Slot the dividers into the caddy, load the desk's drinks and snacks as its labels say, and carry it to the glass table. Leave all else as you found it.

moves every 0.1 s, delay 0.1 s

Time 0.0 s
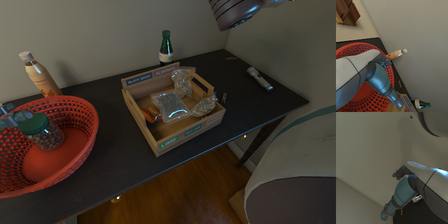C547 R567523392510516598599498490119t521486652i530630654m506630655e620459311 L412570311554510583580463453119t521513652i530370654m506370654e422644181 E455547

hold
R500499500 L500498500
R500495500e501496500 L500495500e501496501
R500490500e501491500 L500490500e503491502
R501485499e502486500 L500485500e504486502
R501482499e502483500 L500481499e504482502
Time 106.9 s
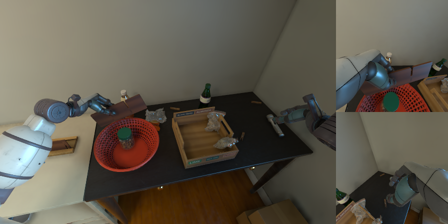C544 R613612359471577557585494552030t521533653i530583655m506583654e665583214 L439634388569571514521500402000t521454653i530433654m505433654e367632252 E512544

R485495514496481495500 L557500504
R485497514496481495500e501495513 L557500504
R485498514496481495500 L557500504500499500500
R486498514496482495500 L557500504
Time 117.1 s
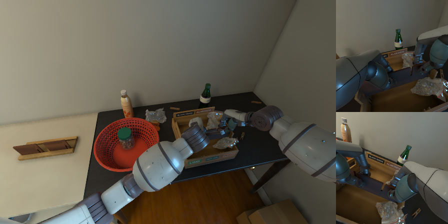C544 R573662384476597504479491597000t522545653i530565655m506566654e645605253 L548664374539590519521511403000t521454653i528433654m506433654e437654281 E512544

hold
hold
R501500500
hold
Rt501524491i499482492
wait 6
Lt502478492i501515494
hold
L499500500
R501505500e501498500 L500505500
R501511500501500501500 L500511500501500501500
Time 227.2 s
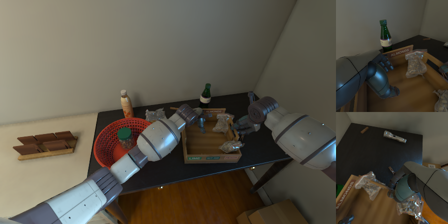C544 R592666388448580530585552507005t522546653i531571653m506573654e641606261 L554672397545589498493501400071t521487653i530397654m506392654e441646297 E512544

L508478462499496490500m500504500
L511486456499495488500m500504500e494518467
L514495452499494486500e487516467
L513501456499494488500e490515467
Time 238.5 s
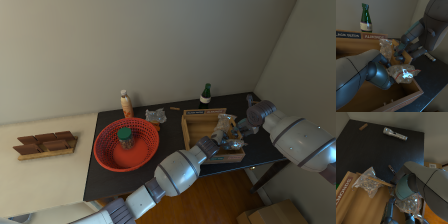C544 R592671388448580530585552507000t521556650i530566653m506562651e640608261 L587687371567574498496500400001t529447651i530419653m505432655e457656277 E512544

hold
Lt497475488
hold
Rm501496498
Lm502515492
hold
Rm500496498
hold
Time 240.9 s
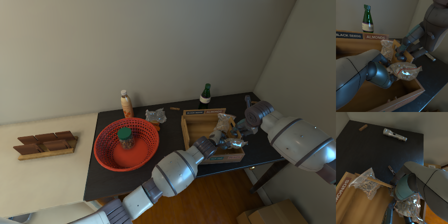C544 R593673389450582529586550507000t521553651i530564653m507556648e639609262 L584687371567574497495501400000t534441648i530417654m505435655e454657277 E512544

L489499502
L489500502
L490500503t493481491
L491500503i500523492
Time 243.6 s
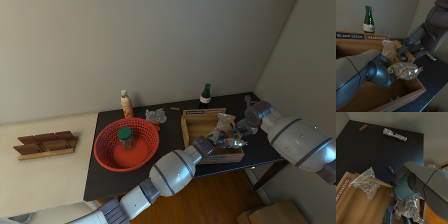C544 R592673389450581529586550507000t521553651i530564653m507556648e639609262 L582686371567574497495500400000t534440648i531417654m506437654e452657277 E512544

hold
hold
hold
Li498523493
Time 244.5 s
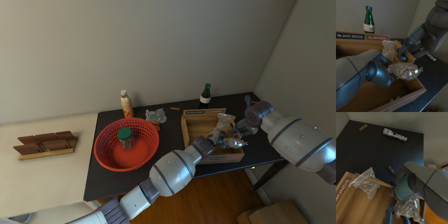C544 R592673389450581529586550507000t521553651i530564653m507556648e639609262 L582686371567574497495500400000t534439648i530417655m506441652e452657277 E512544

L490501501
L489501501
L489500502
L489500502i499524492
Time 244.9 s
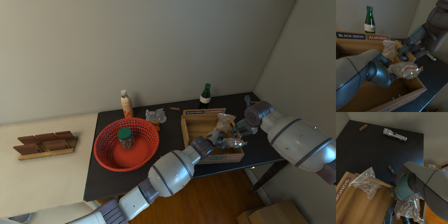C544 R592673389450581529586550507000t521552651i530564653m507556648e639609262 L581686370567574497495500400000t534439648i530416655m506442652e450657277 E512544

L489500502
L488500501t492481490
L488500502
L487500502
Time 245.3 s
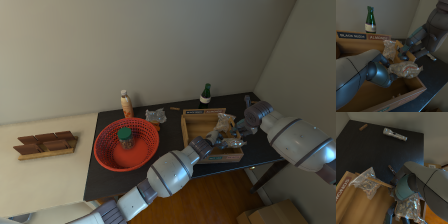C544 R592673389450581530586550507000t521552651i530564653m507556648e639609262 L579686370567574497495500400000t534439648i530416655m507443651e449657276 E512544

Li500525491
Lm500507497
Lt493480490
Li498526491
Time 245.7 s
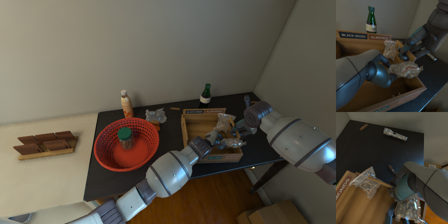C544 R591673389450581530586550507000t521552651i530564653m507556648e639609262 L579686370567574497495500400000t533440648i532415655m505444652e449657276 E512544

hold
Lt494480490
hold
Li498527491
hold
hold
hold
Lt494479489
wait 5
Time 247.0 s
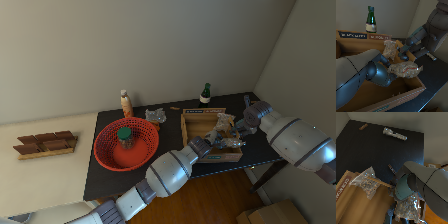C544 R591673389450581530586550507000t521552651i530564653m507555648e639609262 L579686370567574497495500400000t532439649i531415655m505444652e449657276 E512544

hold
hold
L492500503
Lm502506497
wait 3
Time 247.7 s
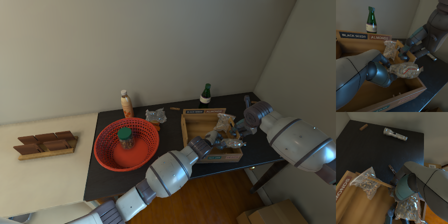C544 R592673389450581530586550507000t521552651i530564653m507556648e639609262 L579686370567574497495500400000t533440649i531416655m507446651e449657276 E512544

hold
hold
hold
hold
hold
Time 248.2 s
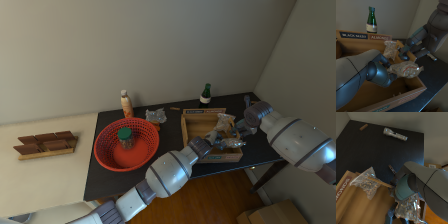C544 R592673389450581530586550507000t521552651i530564653m507556648e639609262 L579686370567574497495500400000t532439649i531416655m507449650e449657276 E512544

hold
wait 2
L494498503498499500500
L494496502497499500500
L494495502496499500500
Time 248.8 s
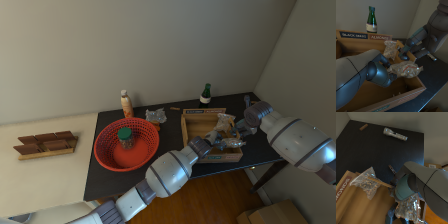C544 R592673389450581530586550507000t521552651i530564653m507555648e639609262 L579685370567574495495498400000t532439649i531416655m507450649e449657276 E512544

L494495501496499500500e494498505
L495494501496499500500e492496508
L495493501497499500500e490495510
L495493500497499500500e489495511
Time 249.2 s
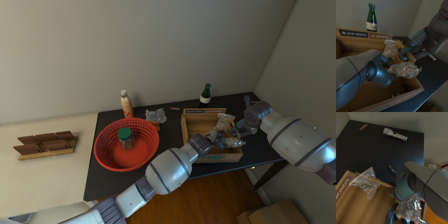C544 R592673389450581530586550507000t521552651i530564653m507555648e639609262 L579684369567574492496493400000t531439649i531416655m507450649e447656279 E512544

L495494499497499500500e489496510
L496495498497500500500
L496495496497500500500
L496495496
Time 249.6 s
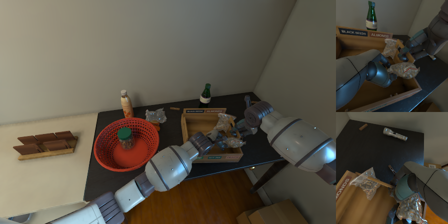C544 R592673389450581529586551507000t521552651i530564653m507555648e639609262 L579683367567574489496489401000t531439649i531415656m507450649e446655282 E512544

L497495496498500499500
L497495496498500499500
L497495495497500500500i498529490
L497496494
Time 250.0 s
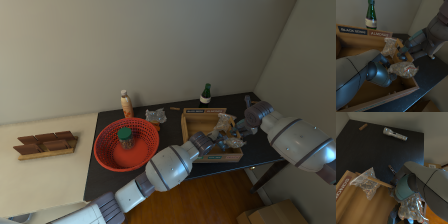C544 R592673389450581529586551507000t521552651i530564653m507555648e639609262 L580682365567573487496486401000t530438649i531413656m507449649e447655282 E512544

L498495495498500499500
L498496494498500499500
L498495494498500500500
L497496495498500500500
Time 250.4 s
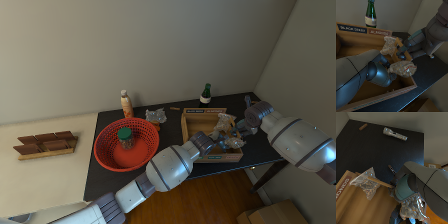C544 R592673388450581529586551507000t521552651i530564653m507555648e639609262 L580682364567573485496483401000t530437648i530411656m507449649e447655281 E512544

hold
Lt496482490
hold
hold
hold
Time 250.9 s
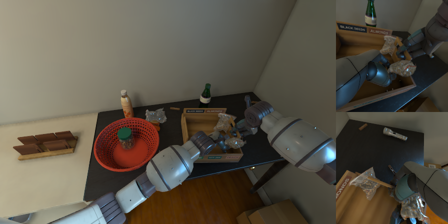C544 R592673388450581529586551507000t521552651i530564653m507555648e639609262 L580682364567572484496482402000t530436648i530411656m507449649e447655282 E512544

hold
hold
hold
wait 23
R501517500
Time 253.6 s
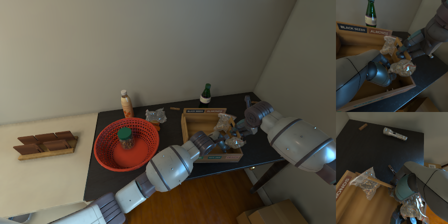C544 R592673389450581529586551507000t521552651i530564653m507555648e639609262 L580681363567572484496483402000t530436648i530411656m507449649e447655282 E512544

R500519500
R499520500 L496498499
R499522500 L494498499
R499522500 L493498499
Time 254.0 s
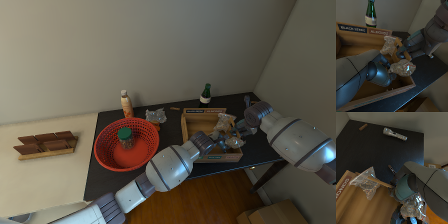C544 R592673389450582530586550507000t521552651i530563652m507554647e638609263 L580681364567572484496483402000t530436648i530411656m507449650e447655282 E512544

L493498499
L492498500
L491498500
L491497500
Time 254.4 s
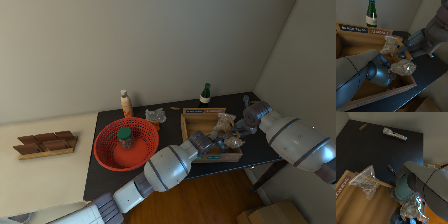C544 R592673389451582529587550507000t521551651i530563652m507554647e638609263 L578681364567572484496483402000t530436648i530410656m507448650e445655282 E512544

L491497500
L491497500
L490497500
L490496500
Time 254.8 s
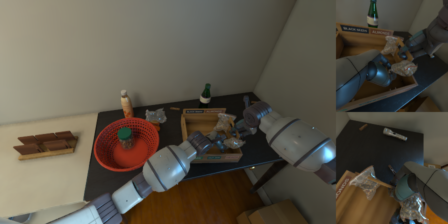C544 R591673389451582529587549507000t521551651i530563652m507554647e638609263 L577681364567572484496482402000t530436648i530409656m507449650e444655281 E512544

L490496501
L491497501
hold
hold
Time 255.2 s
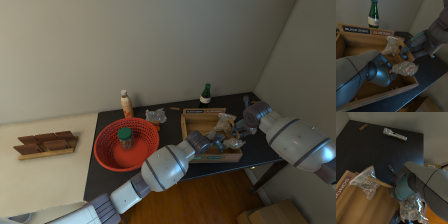C544 R591673389451582529587549507000t521551651i530563652m507554647e638609263 L575681364567572484495482402000t530436648i530408656m507449649e443655281 E512544

hold
hold
hold
hold
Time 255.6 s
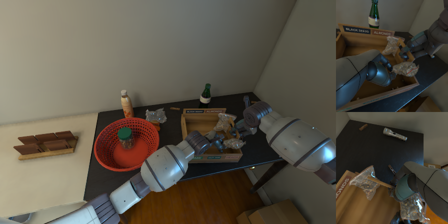C544 R592673389451582529587550507000t521551651i530563652m507554647e638609263 L575681364567572484495483402000t530434647i530413656m507449650e443655281 E512544

L496499501
hold
hold
hold
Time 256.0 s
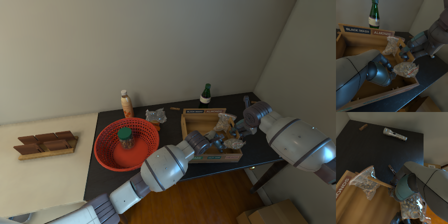C544 R592673389451582529587550507000t521551651i530563652m507554647e638609263 L575681364567572484495483402000t530434647i530414655m507448650e443655281 E512544

hold
hold
hold
hold
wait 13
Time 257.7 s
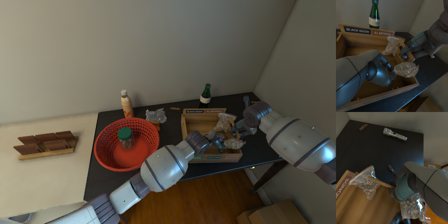C544 R592673389451582529587550507000t521551651i530563652m507554647e638609263 L575680364567572484496483402000t530434647i530414655m507448650e443655281 E512544

hold
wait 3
L501500501498499500500
L505500501496499501500
R500519500 L508500502495499501500
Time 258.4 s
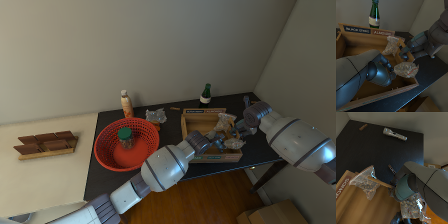C544 R592673389451582529587549507000t521551651i530563652m507554647e639609263 L576680364568572483496480402000t530435647i530415655m507449650e444655282 E512544

R500517500 L509501502495499501500
R500516500 L510502501494499500500e509497507
R500514500 L511501501494499501500
R500512501 L511501502495500501500
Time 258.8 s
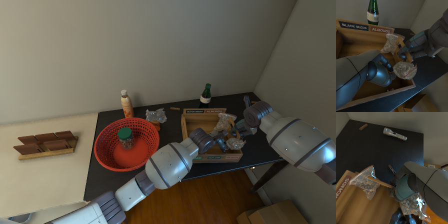C544 R592673389450582529586550507000t521551651i530563652m507554647e639609262 L580680363567571479498473404000t530435648i530416655m507449650e448654284 E512544

R500510501 L513502501495500501500
R500509500 L513503501495500500500
R500507500 L514502500494500500500
L513502500494500501500
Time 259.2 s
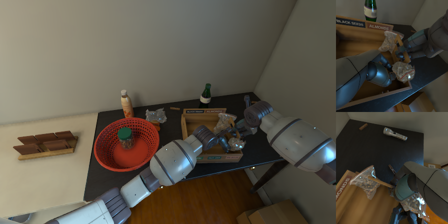C544 R592672388450581529586550507000t521553651i530564653m507557648e639609262 L583681363567570475499467406000t529436648i529417655m507450649e453653285 E512544

L513502500495499501500
L510503500497500500500
Li500524492
hold
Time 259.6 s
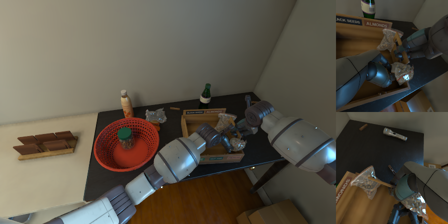C544 R592672388449581529586551507000t521554651i530565653m507558649e639609262 L586681363567569472499463407000t528438649i529419654m507451648e456652287 E512544

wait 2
L504502499t501481490
Lt501483491i500523492m500498501
Lt500495497i500517495m499490503
Lt498515503i501507498m500477506
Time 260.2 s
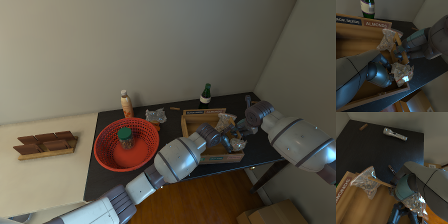C544 R592672388449581529586551507000t521554651i530565653m507558649e639609261 L586681363567569472500463407000t523437648i529418654m507451648e456652287 E512544

Lt498526505i501502500m499476506
Lt498528505i501500500m499479505
Lt498522504m499479504
Lt499514501m499482502
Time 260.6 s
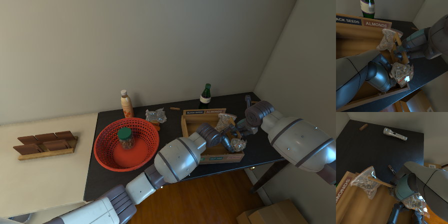C544 R592672388449581529586551507000t521554651i530565653m507558649e639609262 L586681363567569472499463407018t521462653i530419654m506427653e456652287 E512544

Lt500505501i500501501m499485502
Lt500497500m500491501
Lt501495499m500495501
L501501501t500495499m500498501e498499503
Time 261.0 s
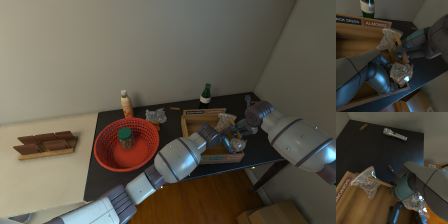C544 R592672388449581529586551507000t521554651i530565653m507558649e639609262 L586681363567569472499463407031t521468654i530419655m505414654e456652287 E512544

L497496504t501495499i500505499m500497501e490494512
L493492508t501489498i500510498m501502500e483491519
L490489510t502481495i500515495m501505498e484491516
R498509500 L489489509t502481494i500515495m500507498e488495509
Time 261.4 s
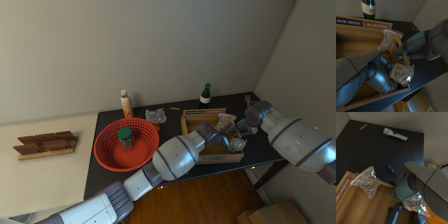C544 R592672388449581529586551507000t521553651i530565653m507558649e639609262 L584678365567569472499463407019t522459652i530423655m506415654e451649292 E512544

L488486509t501490497i499511496m500504499e490496506
L485485510501500500500t500500501i499508498m500500501e487497506
L480481512504500499500t500506502i500506498e482497505
L474479514507500499500t499516505i501499500m500499502e477497504
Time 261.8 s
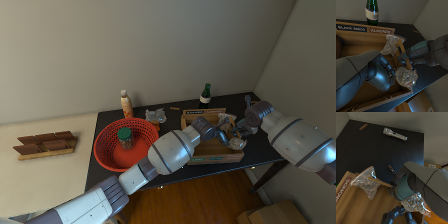C544 R591672388449581529586551507000t521553651i530565653m507558649e638609261 L578673368567569473499464407003t523448649i529429653m506420653e446648295 E512544

L471483516508500500500t499515503i501489502m500500501e473497502
L471483517509500500500m500501501e473497502
L470482517510500500500e472497501
L473484515509500500500e475497500
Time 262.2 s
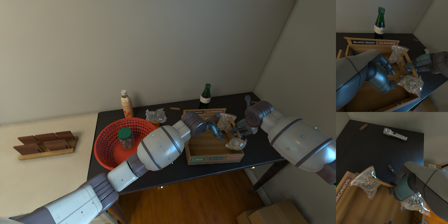C544 R592673388449581529586551507000t521553651i530565653m507558649e639609262 L567665375567572482499476403023t521464653i530420655m506419654e435647296 E512544

L484491510506500500500e485498500
L496498504
hold
hold
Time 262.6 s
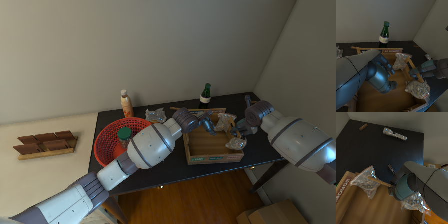C544 R592672388449581529586551507000t521553651i530565653m507558649e639609262 L561661378567573487499483401024t521464653i530420655m506420655e431646296 E512544

hold
hold
L501501503
hold
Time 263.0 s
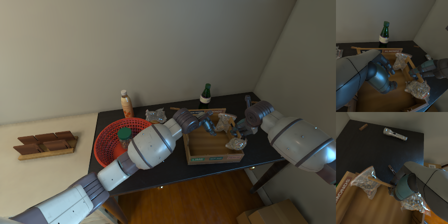C544 R592672388449581529586551507000t521553651i530565653m507558649e639609262 L561661378567573487499483401024t521464653i530420655m506420655e432646296 E512544

hold
hold
L500502501
R499507500t504527487i499484492m500501501 L499496502t500501501i499499500m500499500
R501502501t503512494i500495497m499510503 L496477502499500501500
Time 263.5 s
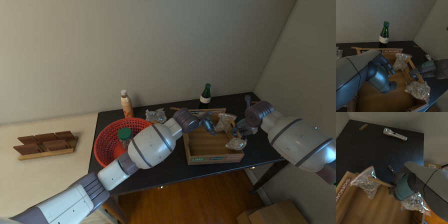C544 R592672388449581529586551507000t521553651i529565653m507558649e639609262 L561661379567573487499483402024t521465653i530419655m506420655e431646296 E512544

R502497501t501488501i501513501m499523505e504496498 L487462502498500502500t500501500
R504495501t500474503i501516501m499529506 L470467503495500505500
R504495500t500471503i500518502m500525505 L454483503493500508500e470482515
R502498499t500483501i500513501m500519503 L446494503492501509500
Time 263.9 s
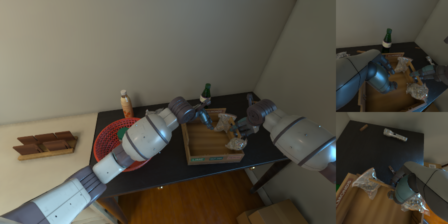C544 R593670388448580530585552507028t521532653i530581654m506580652e640607261 L549648379562576483501478403026t521466653i529419655m506419655e425641301 E512544

R501500500t500495500m500516503 L444499504491501509500
R502501501m500513502 L444500505491501509500
R502500501t500501500m500502501 L445500504491500509500
R503499500m500495500 L445499504492500510500
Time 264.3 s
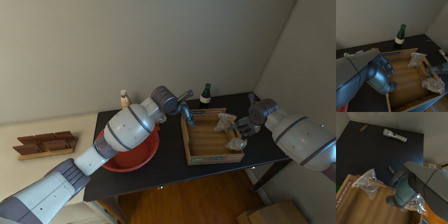C544 R594669388447580530584553507044t521527653i530588654m506595655e640607260 L526648380553581474504467406026t521466653i529419655m506419655e411634303 E512544

R502499499m500493499 L445500503492501510500e468480506
R503498499 L444500503492501509500
R504495499 L443501504492500507500
R508489497 L443502503494500506500
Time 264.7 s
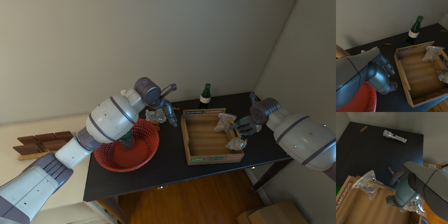C544 R595667388447580530584553507040t521528653i530588654m506589654e641606260 L503647381543583466509458410026t521466653i529419655m506419655e398627304 E512544

R511484494 L443502502496501505500
R513481492 L444502501497502503500
R515479491502499498500 L444502501
R522477489506498495500 L444504501500502499500
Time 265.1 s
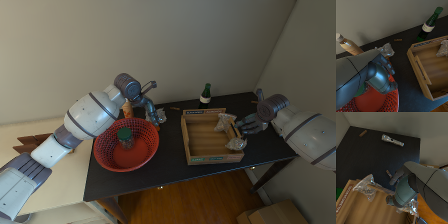C544 R600660386448580531585552508040t521528653i530588654m506589654e645602256 L480648382539584461509455411026t521466653i529419655m506419655e383621299 E512544

R528475488510498491500e522483474 L443504501501502497500
R531475488512497489500e523481470 L443504500502502495500e458483470
R531476489514497488500 L443504499503502495500
R532477489515497487500 L443504499504502494500
